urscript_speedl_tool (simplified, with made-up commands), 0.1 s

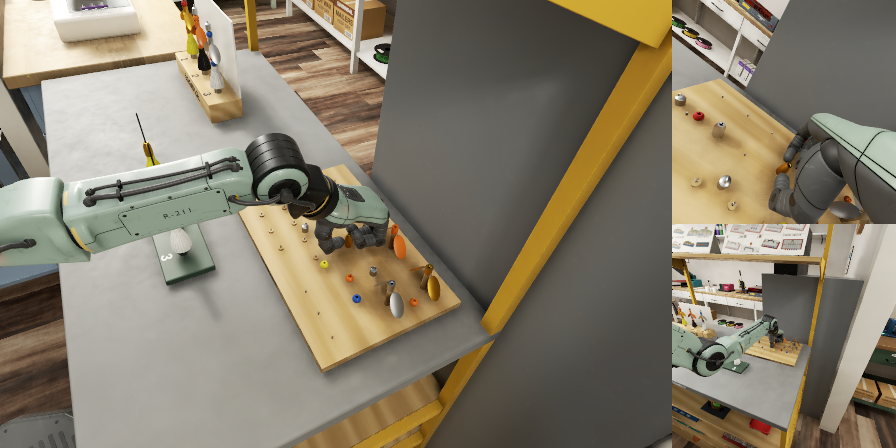R 56 550 489, 5 100 3, 88 -6 47, 10, tips 23 36 129, 23 77 130, 8 52 89, -13 48 80. Base. Camera 570, 4 72 70, 100 -6 0

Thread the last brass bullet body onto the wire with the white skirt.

speedl(in_tool([-0.001, 0.000, 0.009, 0.00, 0.00, 0.00]), a=5)
rq_move(248)
set_thumb([0.005, 0.020, 0.000])
set_index([0.005, -0.015, 0.000])
set_middle([0.000, 0.000, 0.000])
set_ring([0.000, 0.000, 0.000])
set_base([0.000, 0.000, 0.00])
